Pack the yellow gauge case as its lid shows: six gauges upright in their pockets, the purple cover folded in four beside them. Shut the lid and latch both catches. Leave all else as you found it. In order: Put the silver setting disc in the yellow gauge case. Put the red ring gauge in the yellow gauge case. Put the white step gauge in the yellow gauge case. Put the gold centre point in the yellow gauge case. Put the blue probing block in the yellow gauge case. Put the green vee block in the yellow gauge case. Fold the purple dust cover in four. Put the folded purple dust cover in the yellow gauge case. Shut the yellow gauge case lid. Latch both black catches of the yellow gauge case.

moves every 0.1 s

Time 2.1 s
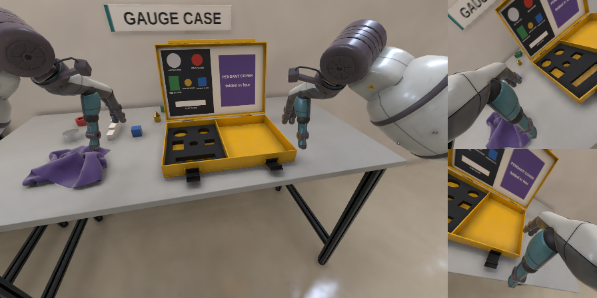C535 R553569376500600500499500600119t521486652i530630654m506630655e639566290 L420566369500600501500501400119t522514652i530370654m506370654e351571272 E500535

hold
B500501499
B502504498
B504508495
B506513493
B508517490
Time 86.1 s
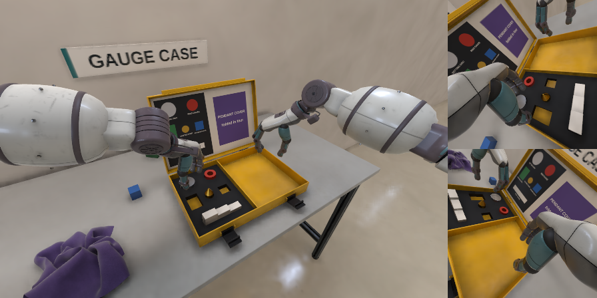C535 R544603399500600500410500543055t522520653i530596654m506596654e634560300 L473609368501600499477499403061t521483653i534401654m509401654e365524295 E500535

L465502501500480501500
L465499502500480501500
L464501501500480501500
L464501501500480501500e490501489
L464501501500480501500e493500491
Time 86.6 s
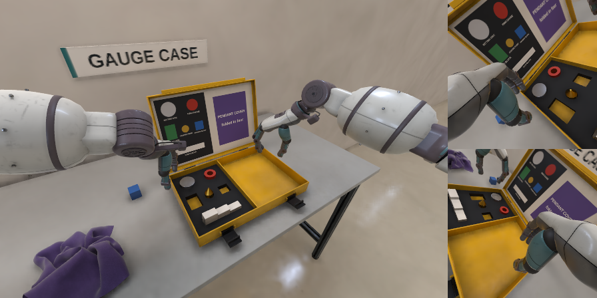C535 R544603399500600500410500543055t522520653i530596654m506596654e634560300 L454609369501600499512499401062t521483653i534401654m509401654e358526288 E500535

L465500502500480501500e494499492
L465501502500480501500e492501491
L464501502500480502500e494502493
L463502501500480502500e493502492
L458505502500483501500e491504488
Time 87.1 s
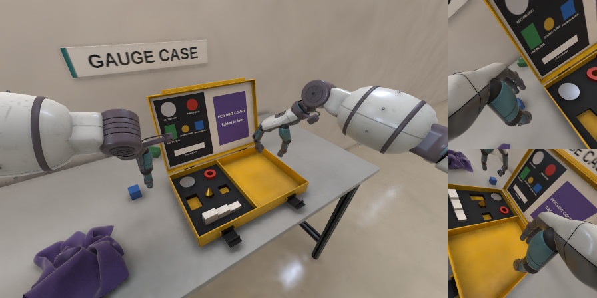C535 R543603399500600500410500543055t522520653i530596654m506596654e633560300 L436609369501600500545499411062t521483653i534401654m509401654e354527283 E500535

L453510502500487501500e485506481
L457512502500493501500e485508480
L467511501e486508482
Re500497499 L481508500e492505490
hold
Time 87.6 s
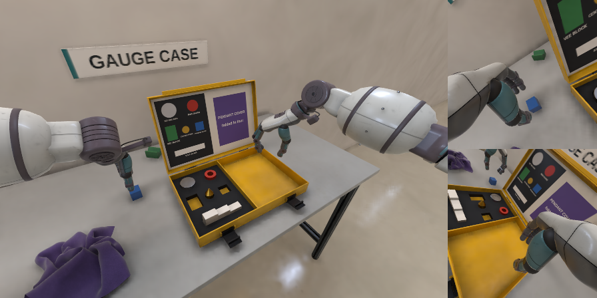C535 R544604400500600501410500543055t522520653i530596654m506596654e634560300 L420615371500600500553500415062t521483653i534401654m509401654e347531275 E500535

hold
hold
hold
Re501505501 L500510504500498500500t500496500i500503500m500503500e503508506
L501519508500496500500t500497500i500501500m500501500
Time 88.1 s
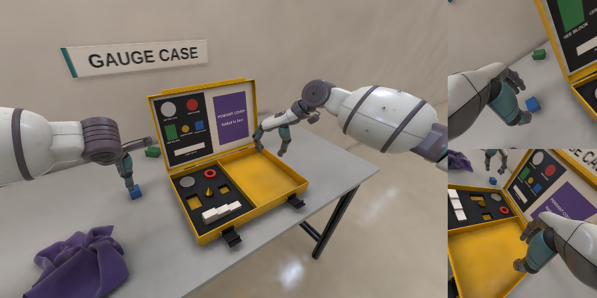C535 R543602399500600501410500543055t522520653i530596654m506596654e634559300 L420615371500600500554500416059t521481653i534402654m509402654e347530275 E500535

L502526507500496500500t501491500i499504500m500504500
L502521506t500498500i500502500m500502500
L500523501t500497500i500502500m500502500
L499520500t500490499i500506500m500506499
L500513499t500501500i500501500m500501500
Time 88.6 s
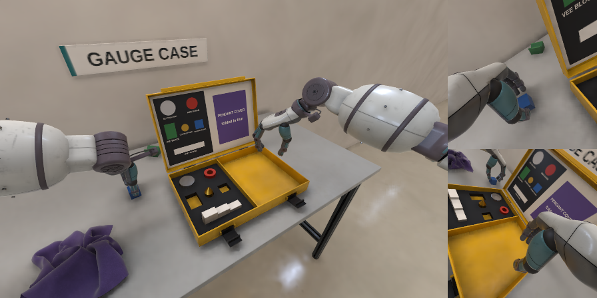C535 R544601399500600500410500543055t522520653i530596654m506596654e634559300 L420626373500600500557500417044t522472653i534407654m509407654e350535279 E500535

Le502499502
Li500498500
hold
hold
hold
hold
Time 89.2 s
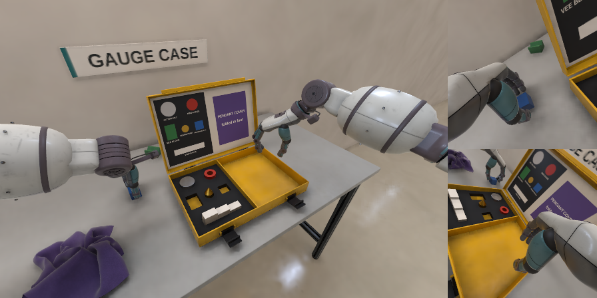C535 R543603399500600500410500543055t522520653i530596654m506596654e634560300 L420628373500600500557500418052t522478653i534406654m509406654e350536280 E500535

L500499501
hold
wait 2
Lt500496500i500503500m500503500
Lt500493500i500507500m500507500
Lt500490500i500510500m500510500
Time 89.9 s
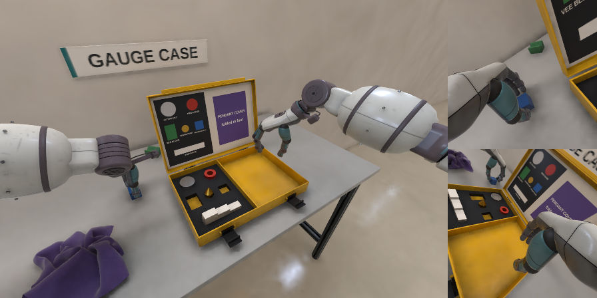C535 R544603399500600500410500543055t522520653i530596654m506596654e634560300 L420628373500600500556500417045t522475653i534409654m509409654e350536280 E500535

Lt500490500i500511500m500511500
Lt500499500i500501500m500501500
Lt500493498i499501499m500502498
Lt501485496i499505498m499505497
Lt501482495i499508498m499508497
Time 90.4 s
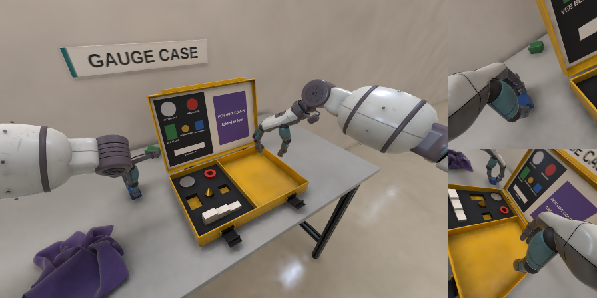C535 R544603399500600500410500543055t522520653i530596654m506596654e634560300 L420628373500600500556500417032t522467652i533415654m509415654e350536280 E500535

L500492500
L500479500t501483496i499510498m500510497
L500465500
L500456499e496483493
Re500499500 L508456497e501480498
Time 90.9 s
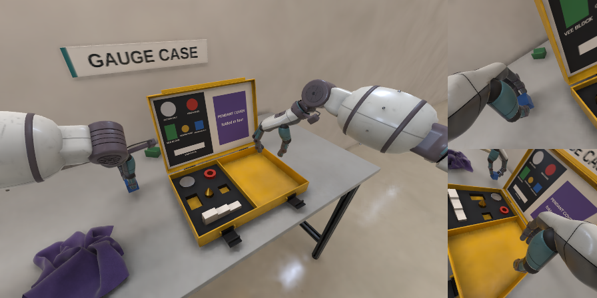C535 R544603399500600500410500543055t522520653i530596654m506596654e634560300 L420616373500600500557500418031t522467652i533416654m509416654e349533277 E500535

L521461495
L537475492
L549486492e521489527
L556498493499501500500e529491535
L558503498e534494539
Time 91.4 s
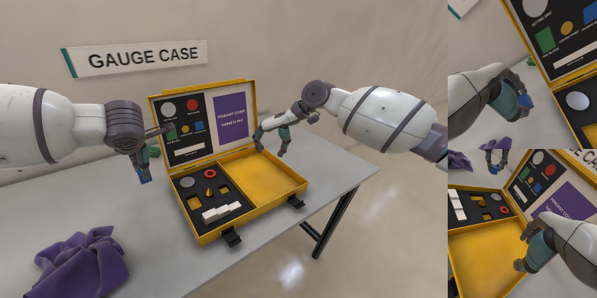C535 R544603399500600500410500543055t522520653i530596654m506596654e634560300 L439605370501600501556500417031t522467652i533416654m509416654e357526287 E500535

L557504502499502500500e539496540
L557503505500502500500e541497539
L557504505500503500500e542500537
L558503507500503500500e543500535
L557505506500503500500e545500533
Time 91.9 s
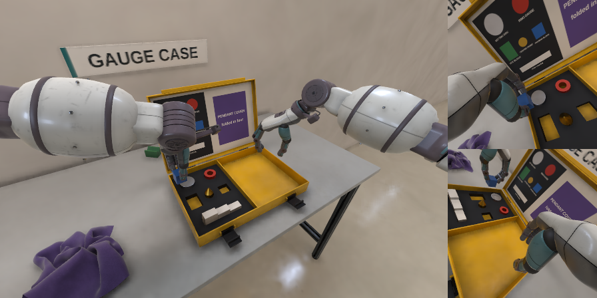C535 R544603399500600500410500543055t522520653i530596654m506596654e634559300 L468607371500600500553500415031t522467652i533416654m509416654e377525306 E500535

L557504506e547501531
L557503506500502500500e548501529
L557505505500502500500e548504526
L550507506501503499500e544504521
L537513504
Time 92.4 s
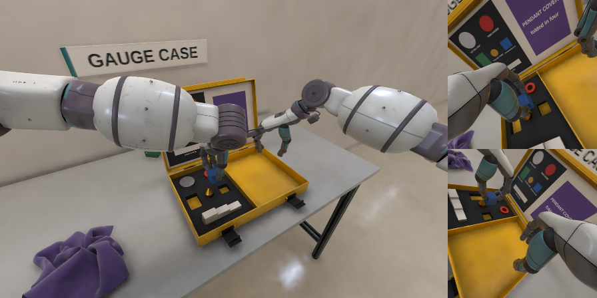C535 R543603399500600500410500543055t522520653i530596654m506596654e633560300 L496609374500600500550500413031t522467652i533416654m509416654e401526320 E500535

L521518502
L509522501
L501518501
L499510500500500500500
hold
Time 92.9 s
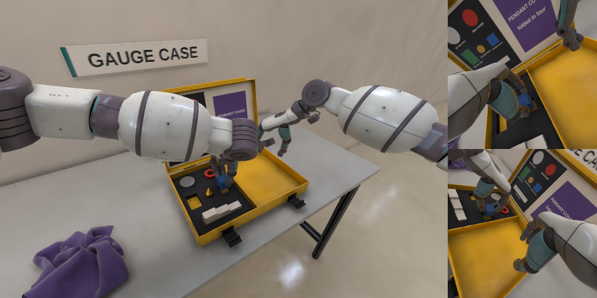C535 R544603399500600500410500543055t522520653i530596654m506596654e634559300 L502618375501600500549500413031t522467652i533416654m509416654e407531323 E500535

hold
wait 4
L500500500
hold
hold
L501502500
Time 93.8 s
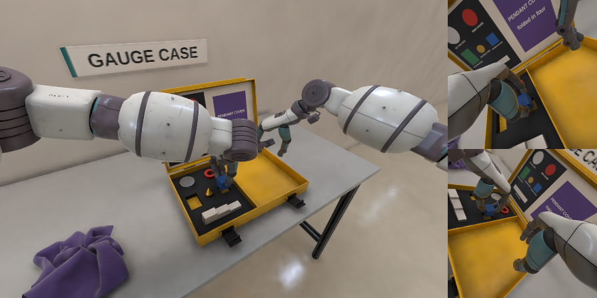C535 R543603399500600500410500543055t522520653i530596654m506596654e634560300 L502618375500600500549500413031t522467652i533416654m509416654e407531323 E500535

L501505500
L502507500500501500500m499508498
L501506501
L501505500
L500506500e503501501
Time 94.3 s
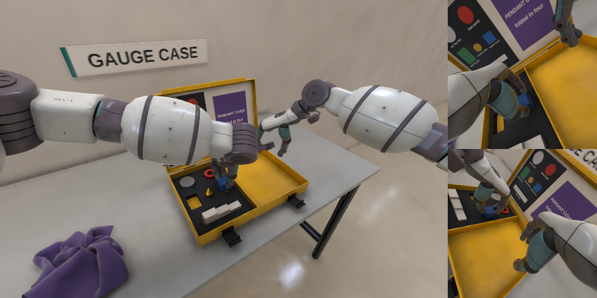C535 R543603399500600500410500543055t522520653i530596654m506596654e634560300 L502621375500600500548500412031t521467652i533416654m508416654e407533323 E500535

L500507500e503502501
L500507500e503502501
L500509500
L500510500
L500507500
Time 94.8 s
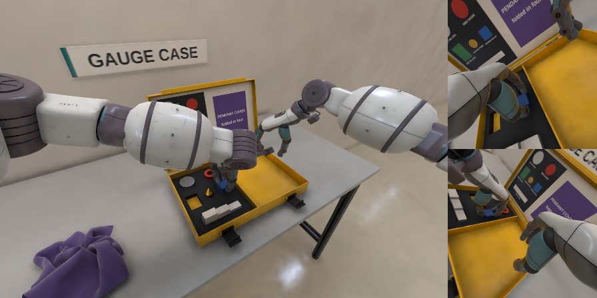C535 R543603399500600500410500543055t522520653i530596654m506596654e634560300 L502625375500600500548500412031t521467652i533416654m508416654e408535324 E500535

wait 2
Lt500491498i500504499m500504499
Lt500501500i500501500m500501500
Li500499500m500499500
hold
Lt500500499i500499500m500499500
Lt500501500i500499500m500499500
Lt500504500i500495500m500495500
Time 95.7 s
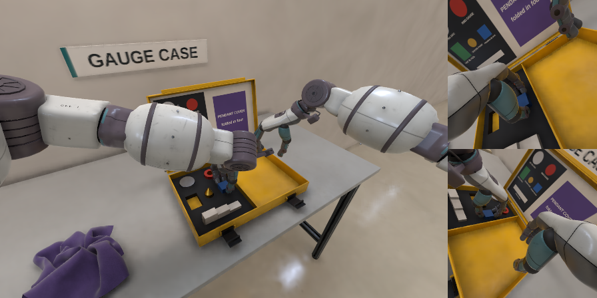C535 R543603399500600500410500543055t522520653i530596654m506596654e634560300 L502626375500600500548500412036t521470652i533414654m509414654e408535324 E500535

Lt500504500
Lt500503500i500497500m500497500
Lt500502500
Lt500501501
Lt500501501
L500494500i500499500
L500484500
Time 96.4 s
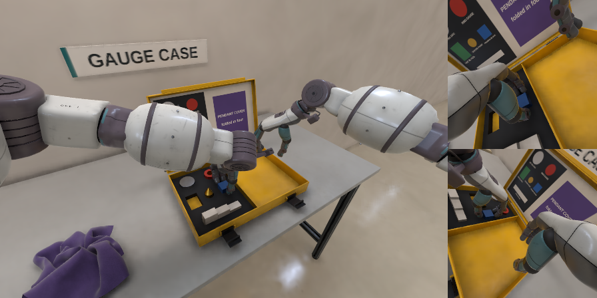C535 R543603399500600500410500543055t522520653i530596654m506596654e634560300 L502625375500600500548500412044t521474653i533410654m509410654e408535324 E500535

L500477500e498486498
L500476500e499484498
L500482499
L500491500
L500498500
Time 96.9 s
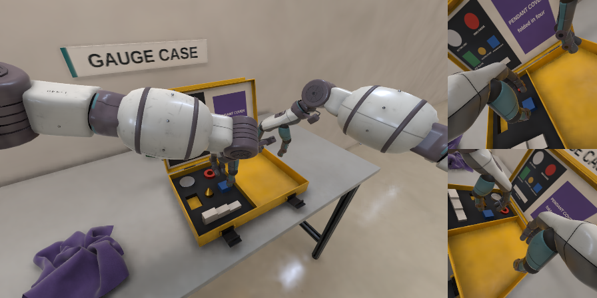C535 R543603399500600500410500543055t522520653i530596654m506596654e634560300 L502616375501600500548500412044t521474653i533409654m509410654e407530323 E500535

hold
hold
L498487500t500502500i500499500m501498500
L494476499500502501500t500506500i500495500m501494500
L479477495500508502500t500509500i500492500m500491500e475484488
